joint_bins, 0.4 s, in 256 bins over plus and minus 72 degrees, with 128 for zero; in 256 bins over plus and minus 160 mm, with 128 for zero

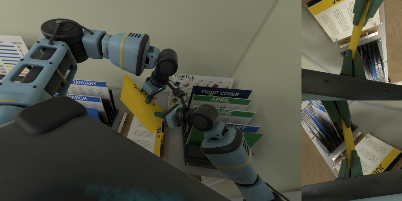R joints 52 4 -53 104 56 -66 -4, 386 168 284, 8 84 -54, 96 -20 -17, 2. L joints 119 38 -109 110 99 -97 -35, 405 230 321, -9 32 -94, -96 21 17, 2. Torso joints 504. Base. Head 30 45. Camera 102 41 681, 61 35 -71, 50 -87 0

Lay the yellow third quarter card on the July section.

128 128 128 128 128 128 128 0 128 128 128 128 128 128 128 50 128 128 128 128 128 128
